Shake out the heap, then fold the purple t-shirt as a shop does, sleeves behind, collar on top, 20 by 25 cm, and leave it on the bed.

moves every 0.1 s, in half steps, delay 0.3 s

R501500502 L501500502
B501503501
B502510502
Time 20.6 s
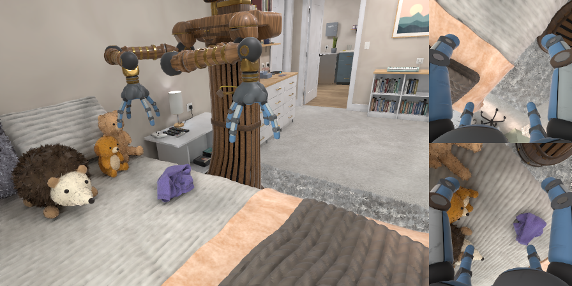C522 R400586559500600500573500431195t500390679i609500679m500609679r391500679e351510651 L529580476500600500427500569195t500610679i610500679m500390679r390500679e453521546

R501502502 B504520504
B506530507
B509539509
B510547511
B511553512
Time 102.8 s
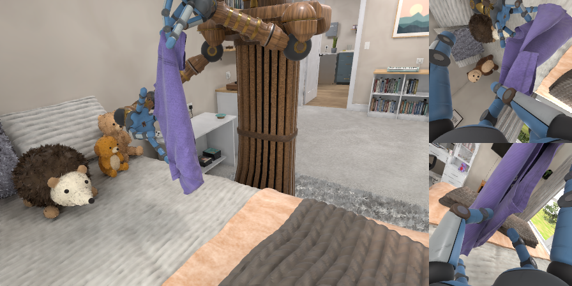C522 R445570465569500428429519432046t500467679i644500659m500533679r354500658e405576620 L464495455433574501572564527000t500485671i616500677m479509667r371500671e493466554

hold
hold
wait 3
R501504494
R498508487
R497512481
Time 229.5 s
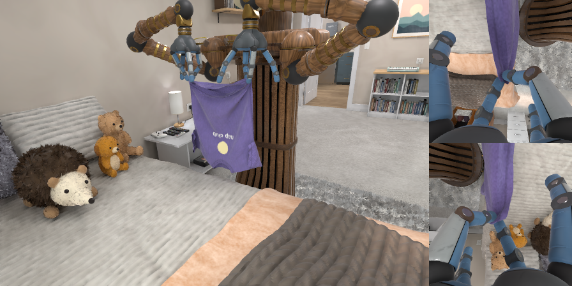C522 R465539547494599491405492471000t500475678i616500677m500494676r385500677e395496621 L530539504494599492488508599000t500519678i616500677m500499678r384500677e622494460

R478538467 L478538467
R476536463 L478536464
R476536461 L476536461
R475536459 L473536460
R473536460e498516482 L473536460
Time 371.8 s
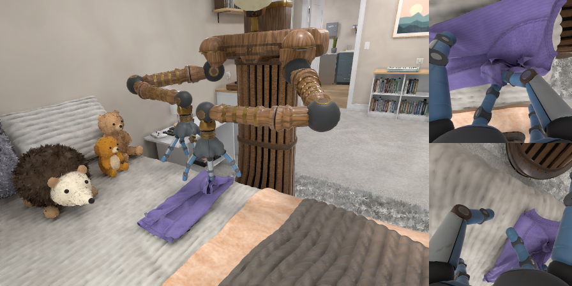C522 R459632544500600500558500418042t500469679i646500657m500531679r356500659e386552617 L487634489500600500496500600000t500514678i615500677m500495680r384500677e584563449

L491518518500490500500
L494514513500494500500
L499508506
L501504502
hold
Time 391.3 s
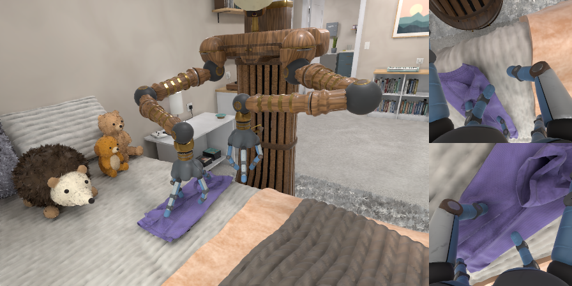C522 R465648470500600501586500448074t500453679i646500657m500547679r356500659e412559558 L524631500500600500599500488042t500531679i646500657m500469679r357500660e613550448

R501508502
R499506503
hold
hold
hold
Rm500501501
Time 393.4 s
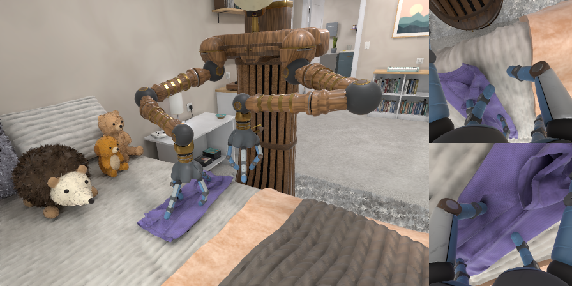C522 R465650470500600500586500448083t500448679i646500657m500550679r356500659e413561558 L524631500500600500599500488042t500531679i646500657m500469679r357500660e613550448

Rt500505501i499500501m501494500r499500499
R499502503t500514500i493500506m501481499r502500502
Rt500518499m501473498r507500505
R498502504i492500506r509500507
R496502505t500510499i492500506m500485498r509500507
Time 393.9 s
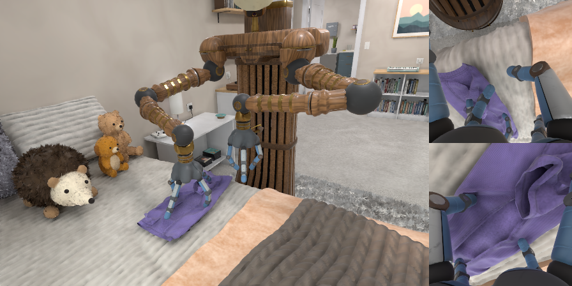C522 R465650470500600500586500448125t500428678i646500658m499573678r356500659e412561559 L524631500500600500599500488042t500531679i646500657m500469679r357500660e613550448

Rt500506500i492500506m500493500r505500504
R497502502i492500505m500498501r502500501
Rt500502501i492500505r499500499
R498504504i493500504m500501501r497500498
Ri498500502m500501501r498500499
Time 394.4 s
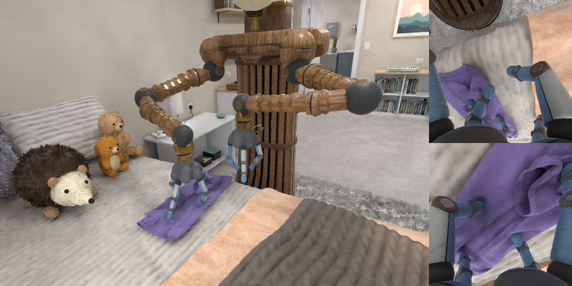C522 R464650471500600501586500448079t500447677i635500666m500546676r369500670e412561559 L524631500500600500599500488042t500531679i646500657m500469679r357500660e613550448

Rt500500501i503500498r497500498
R498504504t500499501i506500496m500501502r494500495
Ri508500495r493500494
Rt500499500i508500495m500501501r492500494
Ri506500495r492500494
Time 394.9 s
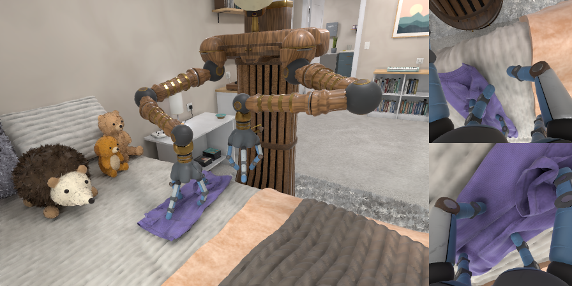C522 R464650471500600500586500448078t500449678i628500671m500547677r367500668e412561559 L524631500500600500599500488042t500531679i646500657m500469679r357500660e613550448

Ri505500496
Rt500500501r495500495
Ri504500497r497500497
Rr499500499
Ri501500499
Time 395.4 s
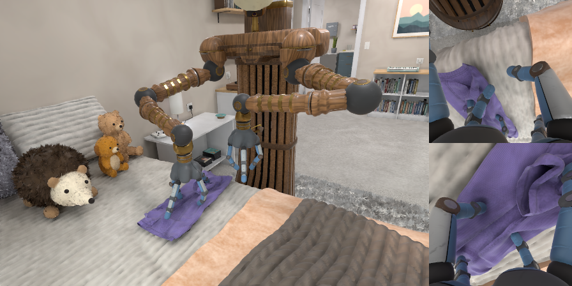C522 R464650471500600500586500448078t500449678i638500664m500547678r360500663e412561559 L524631500500600500599500488042t500531679i646500657m500469679r357500660e613550448

Ri501500499m500500501
hold
R499504503t500498500i501500499m500502501
Rt500492500i502500498m500509501r498500498
R498504504t500486500i503500497m500517501r497500497
Rt500485500i503500497m500519501
Rt500488500m500519501
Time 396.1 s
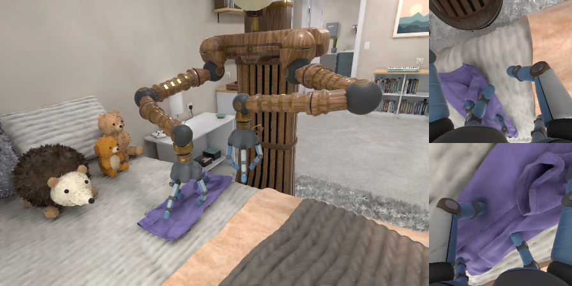C522 R464650471500600500586500448078t500450679i642500661m500547678r358500661e412561559 L524631500500600500599500488042t500531679i646500657m500469679r357500660e613550448

R501504502t500491500m500516500r499500499
Rm500514500
Ri501500500m500511500
Rm500508501
R499502503t500503500i499500501m500496501r501500501
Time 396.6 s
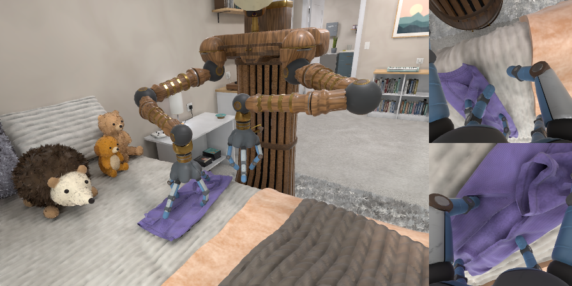C522 R464650471500600500586500448113t500432678i645500658m500565678r355500658e412561560 L524631500500600500599500488042t500531679i646500657m500469679r357500660e613550448

R499500503t500509499i494500505m500485499r505500504
Rt500514498i493500506m500478497r508500506
Rt500513498i492500506m500479497r508500506
R499500503t500509499i492500506m500488498r508500506
Rt500505500i492500506m500495500r508500505
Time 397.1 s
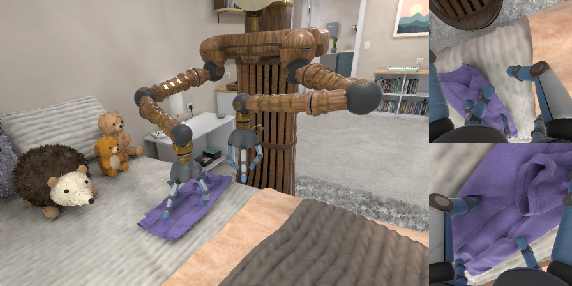C522 R464650471500600500586500448107t500436678i643500660m500563678r357500660e412561559 L524631500500600500599500488042t500531679i646500657m500469679r357500660e613550448

Rt500503501i492500505m500499501r508500505
Rt500501501i492500505m500501502r507500504
Rt500500501i493500504m500502502r502500502
Rt500500501i499500501
Ri504500498r497500499
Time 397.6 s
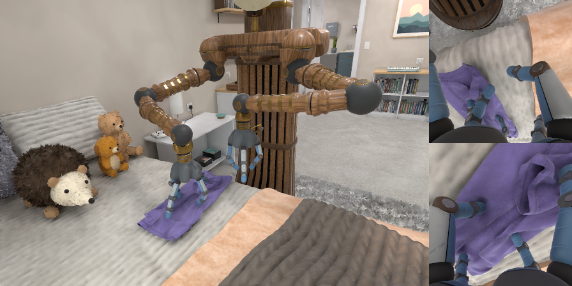C522 R464650471500600501586500448079t500448677i631500669m500548676r369500668e412561559 L524631500500600500599500488042t500531679i646500657m500469679r357500660e613550448

Ri507500495r495500497
Ri508500495r493500496
Ri507500495r493500495
Ri506500496r495500496
Ri504500497m500501501r496500497
Ri504500497
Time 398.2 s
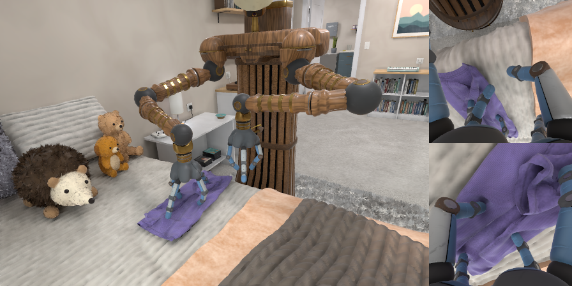C522 R464650471500600501586500448081t500448678i634500667m500549678r366500667e412561559 L524631500500600500599500488042t500531679i646500657m500469679r357500660e613550448

Rr497500498
Ri502500498
Rr499500499
R501500502
Ri501500499r499500499
R499500503i501500499
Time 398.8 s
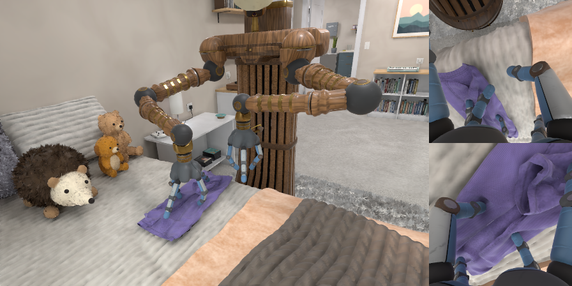C522 R464650471500600501586500448081t500448678i641500662m500549678r358500661e412561559 L524631500500600500599500488042t500531679i646500657m500469679r357500660e613550448

R499498503
hold
hold
R499498503
hold
hold
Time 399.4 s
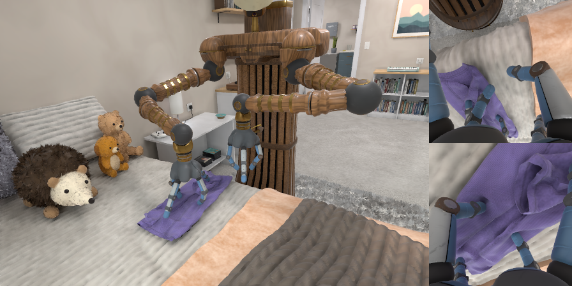C522 R464649471500600501586500448081t500448678i643500660m500549679r357500661e412561559 L524631500500600500599500488042t500531679i646500657m500469679r357500660e613550448

R501498502
hold
R499498503t500498500i503500497m500504500r497500497
Rt500492500m500510500
R499498503t500487500m500515500
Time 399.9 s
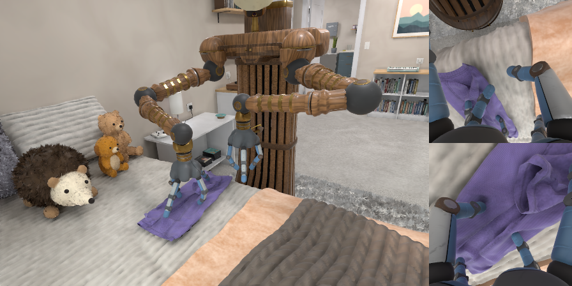C522 R464648471500600501586500448081t500448678i643500660m500549679r357500660e412560559 L524631500500600500599500488042t500531679i646500657m500469679r357500660e613550448

Rt500488500m500513500
Ri501500500m500509500
R499498503
R499496503
R501494502
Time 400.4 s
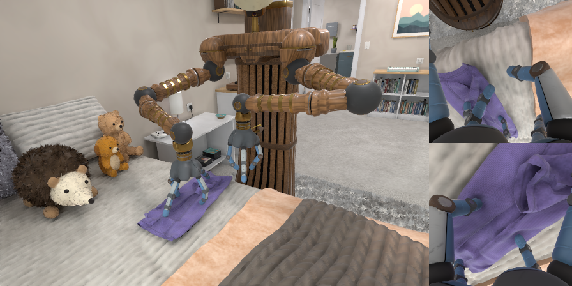C522 R464648471500600501586500448105t500437678i645500657m500562679r355500658e412560559 L524631500500600500599500488042t500531679i646500657m500469679r357500660e613550448

R501494502
R499494503
hold
hold
hold
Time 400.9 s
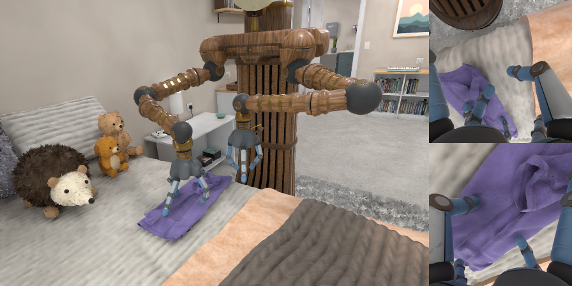C522 R464646471500600501586500448112t500434678i646500657m500566679r355500658e411559559 L524631500500600500599500488042t500531679i646500657m500469679r357500660e613550448

R499486503t500505500m500494500 Lm500502499r497500498
R499470506t500511500m500489500 L498502504t500496498i498500502m500506497r499500499
R496456512t500511500m500488500e490472507 Lt500498500i501500500m500503500r498500498
R493452519497500499500t500511500m500488500e484468513 L496502505t500498499i500500501m500503499r499500499
R492458532497502499500t500511500m500488500 L497502507t500495498i495500504m500507497r504500503
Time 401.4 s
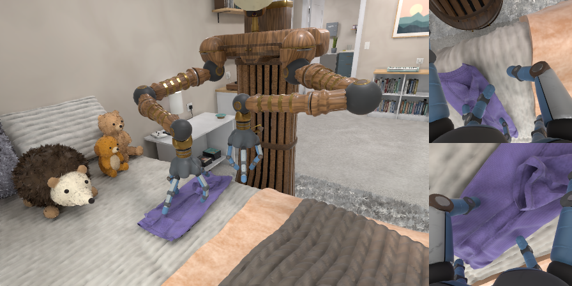C522 R464644471500600500586500448108t500437678i646500657m500564679r355500658e411559560 L524631500500600500599500488041t500531679i646500657m500470679r356500659e613550448

R491468547500506500500t500511500m500488500 L497502507t500500501i499500500m500500501r499500499
R490474564502508499500t500511500m500488500 L496500505500502500500t500499500i501500499m500502499r499500500
R493480579502508499500t500511501m500488500e467488551 L496502505t500496498i497500503m500507497r504500503
R496488584502508499500t500511501m500487500e466488557 L496504508500502500500t500500501i502500498m500497501r499500499
R499494585502508499500t500512500m500488500e471490553 L496504508
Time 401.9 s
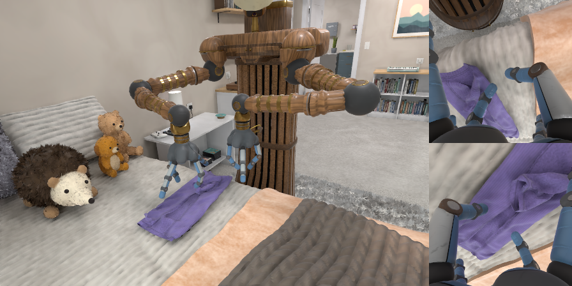C522 R462632480500600499584500446072t500455678i646500657m500546679r355500658e405552566 L523631501500600500599500488032t500527678i643500660m500475677r356500659e612550448

R504500582502508499500t500504498i499500501m500494498r501500501 L494504509501502502500r495500496
R507504579501508497500t500503499i499500500m500498499r499500500 L492506510502504503500r495500496
R512508579499510496500t500502499m500496498 L491508511502504503500r495500496
R514510579499510496500t500508498i498500502m500490497r504500504 L487508513502504503500
R520512578501510494500t500511496i496500503m500484494r507500506e484508549 L482510517501504504500
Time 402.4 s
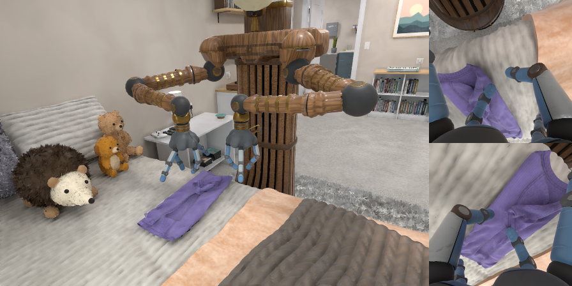C522 R461630502500600498579499439042t500469678i646500658m500531678r355500658e396550582 L522632502499600501599501485035t500527679i645500658m500473678r357500661e610551448

R526514572501510494500t500498501i505500496m500503501r500500499 L481514518501504504500r499500499
R533518560501510497500t500500501i504500497m500500501r499500499 L480516521501504502500
R540524553501510497500t500494503i506500495m500509504r495500496 L478518522501504502500
R539528544501510497500 L476522521501504504500
R535532534501510497500m500504502 L477524523502504503500
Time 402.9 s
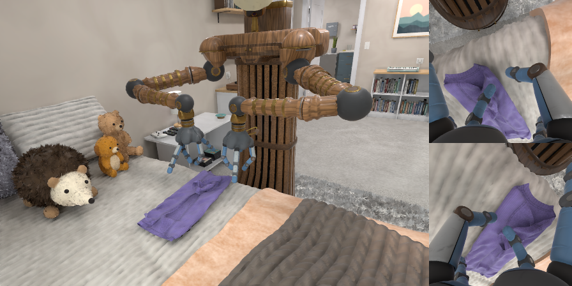C522 R467632523504600497573495431028t500475677i642500661m500523675r358500661e391554597 L517635506496600502598504481035t500527679i646500657m500472678r354500657e607555448

R528530527501508497500 L480520521501504502500e471508500
R522524519501506497500 L486514514
R511514509500502500500 L493508507
R505506504
L501502502
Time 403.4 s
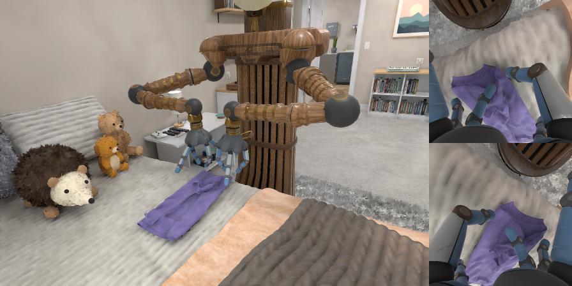C522 R476640532506600496566493425038t500471679i646500658m500529679r354500658e391563601 L510640512495600503597506478035t500527679i646500657m500472678r354500657e598560448

hold
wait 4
R503502501
hold
hold
hold
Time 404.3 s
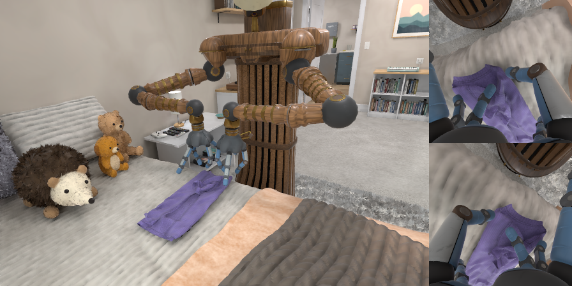C522 R477641533506600496566493425038t500471679i646500658m500529679r354500658e392564600 L510641512494600504597506478035t500527679i646500657m500472678r354500657e596560448

R500506500 L501506502
R500510500e499494498 L498512501500502500500
R500514500500498500500 L496516501
R500518500 L497520502499502503500
R502520499500498500500 L499522503499502503500
R500518500 L498520501500502500500
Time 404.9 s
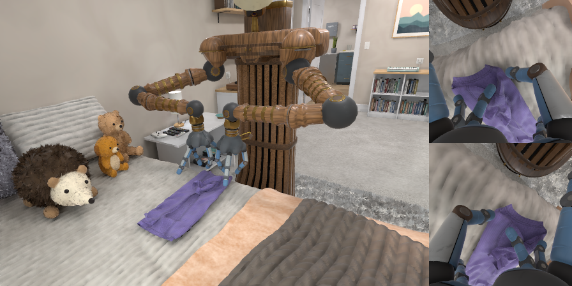C522 R477642533506600496566493425038t500471679i646500658m500529679r354500658e392564600 L509642512494600504597506477035t500527679i646500657m500472678r354500657e596561448

R501520502 L498520501500502500500
R501520502500498500500 L501520502500502500500
R500518500 L501516502500502500500
R501514502 L500512500
R501508502 L500508500
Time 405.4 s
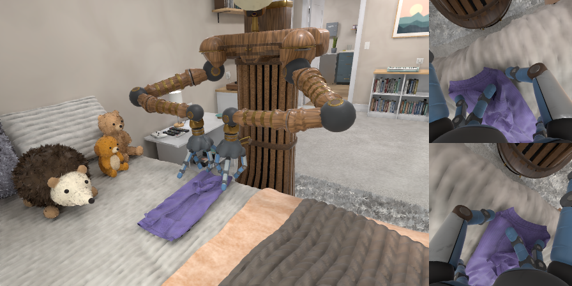C522 R477647533506600497567493426038t500471679i646500658m500529679r354500658e392567600 L508647512494600504597507475035t500527679i646500657m500472678r354500657e596564449

L501504502
hold
hold
hold
R501504502 L501502502
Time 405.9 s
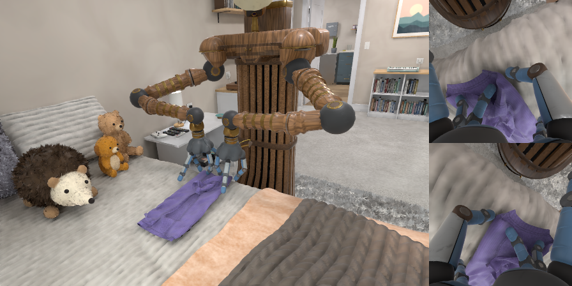C522 R476650532506600497568493427038t500471679i646500658m500529679r354500658e393568600 L508650512494600504596507474035t500527679i646500657m500472678r354500657e596566449

L501504502
R503506501
hold
R501504502 L501504502
R501504502
R501506502
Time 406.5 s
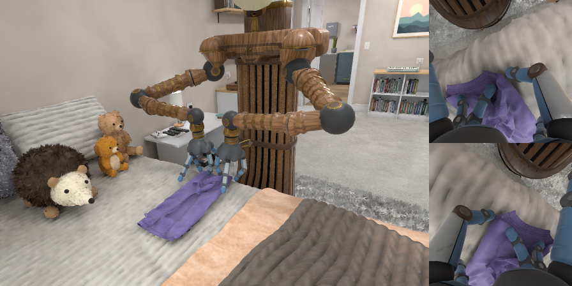C522 R477651532506600497568493427038t500471679i646500658m500529679r354500658e393568600 L508650512494600504596507474035t500527679i646500657m500472678r354500657e596566449

R501506502
R501506502 L501504502
hold
hold
L500502500
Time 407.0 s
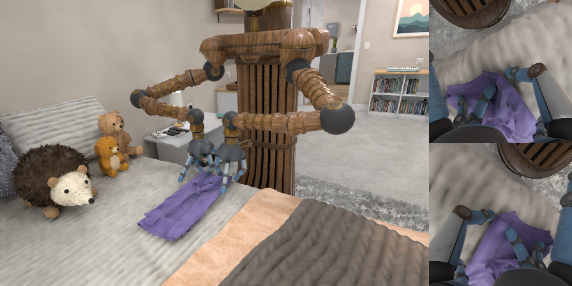C522 R477651532506600496568493427037t500471679i646500658m500528678r354500658e393569600 L508651512494600504596507474035t500527679i646500657m500472678r354500657e596566449

Rm501501501
hold
hold
L501502502
Rm501502501 L501504502
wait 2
L501502502
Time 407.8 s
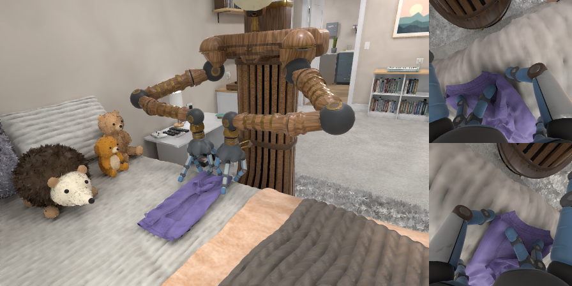C522 R477651532507600496568493427037t500471679i646500658m500528678r354500658e393569600 L508651512494600504596507474035t500527679i646500657m500472678r354500657e596567449

L501504502
hold
Rm502502502
hold
Lm500500501
hold
Rm502503501
hold
Rt500504500m500495500 Lt500495500m500505500
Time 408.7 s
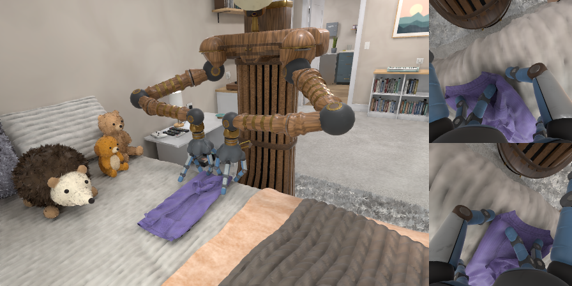C522 R477651532507600496567493427037t500471679i646500658m500528679r354500658e393569600 L508652512494600504596507474035t500527679i646500657m500473679r354500657e596567450

Rm500495500
Rt500504500 Lt500495500m500506500
Rt500504500m500501500 Lt500494500m500506500
Rt500504500 Lt500495500m500506500
Rt500504500 Lt500494500m500507499
Rt500505500 Lt500494500m500507499
Rt500504500 Lt500494500m500502499
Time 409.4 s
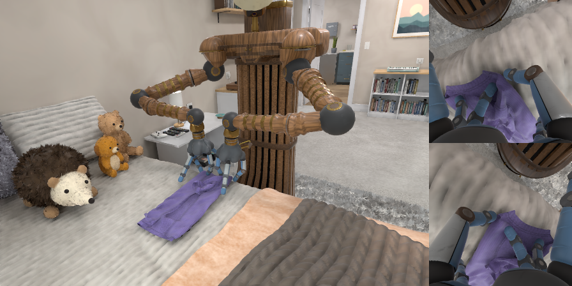C522 R477651532507600496568493427030t500476679i646500658m500525679r354500658e393569600 L508652512494600504596507474025t500521679i646500657m500477680r354500657e596567450

Rt500505500 Lt500494500
Rt500505500 L503506501t500494500
Rt500505500 Lt500494499
R499504503t500505500 Lt500494499
Rt500505500 Lt500494501
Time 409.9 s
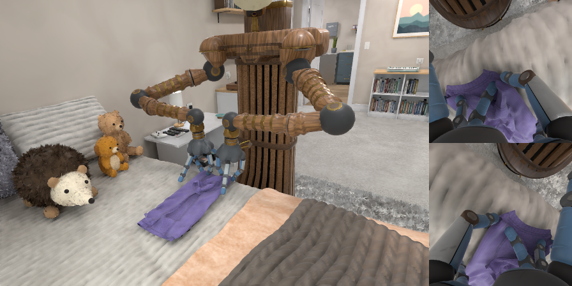C522 R477651532507600496568493427024t500483679i646500658m500527678r354500658e393569600 L508652512494600504596507474012t500512679i646500657m501481680r354500657e596567450

Rt500505500 Lt500495501
Rt500505500 Lt500496498i500500501m499507497r501500501
Rt500505500 Lt500493494i498500503m499514494r506500505
Rt500506500 L500504500t500490491i493500506m499520489r507500506
Rt500506501m500499500 Li493500506m499519490r508500506
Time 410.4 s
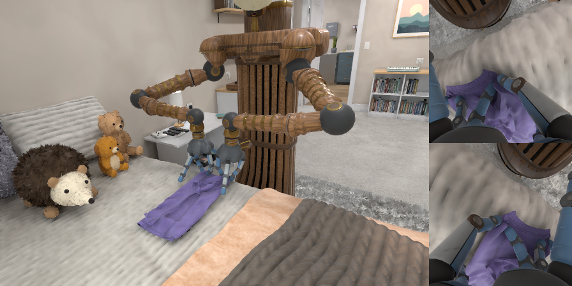C522 R477651532507600496568493427017t500490679i646500658m500527679r354500658e393569600 L508652512494600504596507474004t500504680i646500657m501480679r354500657e596567450

Rt500505496i499500501m500492497r501500501 Li492500506r508500506
Rt500509493i495500505m500485494r505500505 L501504502t500491494i492500506m500515492r508500506
R500504500t500511491i490500508m500481491r509500508 Lt500494497i492500506m500509496r508500505
Rt500508494r509500507 Li492500505m500508496r508500505
R501504502t500505497i492500506m500491496r508500506 L503506501t500493496i492500505m500510495r508500505
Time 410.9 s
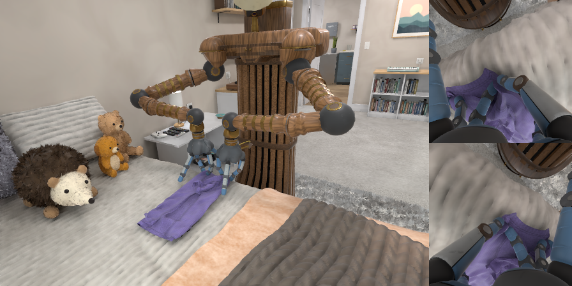C522 R477651532507600496568493427008t500498680i646500658m500526678r354500658e393569600 L508652512494600504596507474000t500504678i639500663m500484678r362500664e596567450

Rt500502499i492500506m500496499r508500506 Lt500492495i492500505m500512494r508500505
R501504502i492500505m500495498r508500505 L501504502t500491495i492500505m500514493r509500505
Rt500504498i492500505m500493497r508500505 Lt500490494i491500505m500515492r509500504
R501506502t500506497i492500505m500491496r506500504 Lt500488493i494500503m500517491
Rt500507496i492500505m500489495r507500504 L503506501i496500502m500517490r508500504
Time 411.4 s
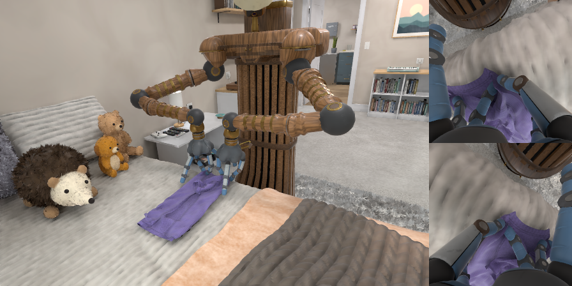C522 R477652532506600496568493427003t500499677i634500667m500521677r366500667e393569600 L508652512494600504596507474000t500504678i627500671m500484678r374500672e596567450

Rt500508495i493500504m500487494 Li497500501
Rt500509494i496500502m500486493r504500502 Li497500501
Ri498500501r504500502 Li497500501
Ri498500501
R499506503r504500502
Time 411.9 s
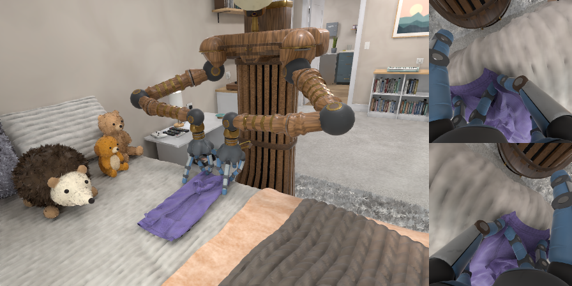C522 R477652532506600496568493427002t500500677i622500675m500521677r376500674e393569600 L508652512493600503596507474000t500504678i619500676m500485678r378500674e596567450

hold
Rr504500502 L501504502
Ri499500500
L501506502
Ri499500500r504500502
Ri498500501
R501508502i497500501
hold
R499506503
hold
Rr504500502
L501504502
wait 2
R499502503502500499500 L503500501503502501500
R498496501501500497500 L504492499504502502500
R497488499498502494500 L503486498505502504500
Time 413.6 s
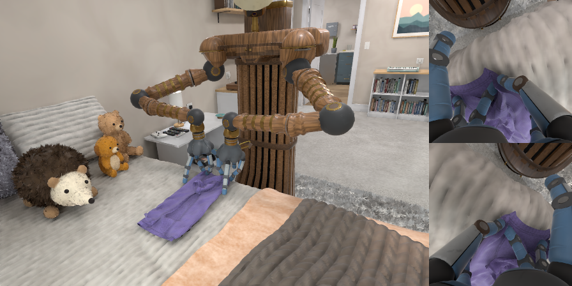C522 R477652532506600496568493427002t500500677i615500677m500521677r378500675e393569600 L508652512494600503596507474000t500504678i616500677m500485678r379500675e595567450

R494482499498504494500t500507495m500488494r503500501 L501482497504502507500t500492495i499500500m500512494
R494482499497502495500t500503498m500494498r503500501 L502480496504504507500t500495497m500507496
R497484499497502495500t500502498i501500500m500495498 L502482496503504505500i501500500r499500499
R497486499498502494500i502500499r500500499 L502484499503502505500i503500499r498500499
R497490499499502496500i503500499r499500499 L502488499
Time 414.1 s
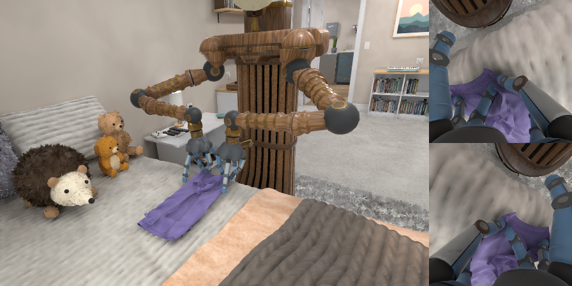C522 R476649532509599495566490426002t500500677i615500677m500521677r382500676e392569604 L508649512490599506596511473000t500504678i616500677m500485678r384500677e600566449

R498496501t500503499r498500499 L502494499501502502500r498500499
Ri502500499
Li501500499
Rr499500500
hold
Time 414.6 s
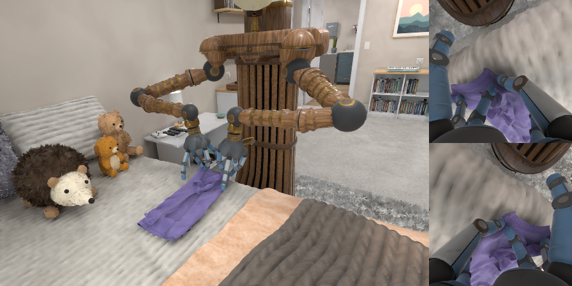C522 R475645531513599493565486425003t500498677i618500676m500521677r382500676e391568608 L508644511487599509594515471000t500504678i618500676m500484678r382500676e605564449

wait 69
R499494498498504497500 L501496497502500503500
R496486493497510492500 L498490494503500505500
R492480491498516489500 L497482488504502509500
R491478489497520488500 L494478484505504511500
R488476486496522483500 L494476480506504513500
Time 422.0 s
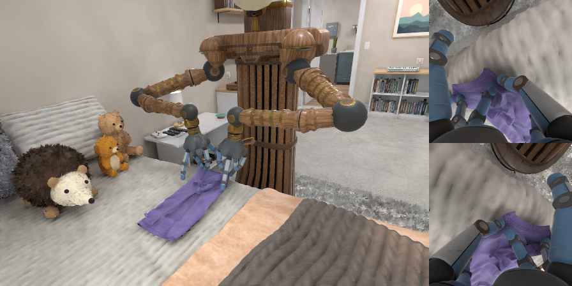C522 R475645531514599492564485424003t500499678i618500676m500521677r381500676e391568609 L508644510486599509594516471000t500504678i618500675m500484678r382500676e606564450

R487472484495526482500t500504498r501500500 L491474479507504514500
R487474484498528482500t500505497i499500501m499492496r502500501 L491476479507500514500m500509496
R489478483501528483500t500506496i498500501m499491495e499508527 L492480481509498513500i499500501m500508496r501500500
R489482483502528484500t500507495m499489494r502500501 L492482481509496511500e536500507
R490482485504528485500t500508495m499487494 L492482481508494509500e526498507
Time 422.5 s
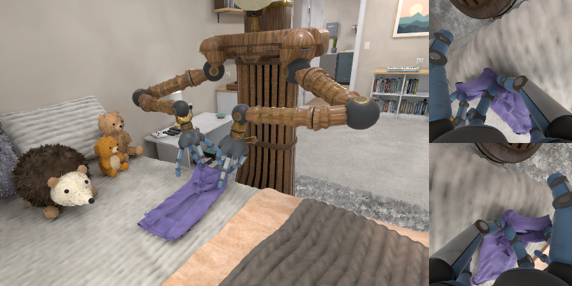C522 R472638527525596486544475414003t500499677i618500676m501521677r381500676e390572619 L506637506476596515591528469000t500504678i618500675m500484678r382500676e617564451

R491484487505528482500t500509495i499500500m499486493 L491484482508492509500r499500500e524504508
R490484485503528483500 L491486482508492509500i501500500
R492486484504528485500t500510494r501500500 L491486482508492509500
R492486484506528484500 L492486484508492509500
R489488483506528484500 L491488479511488505500
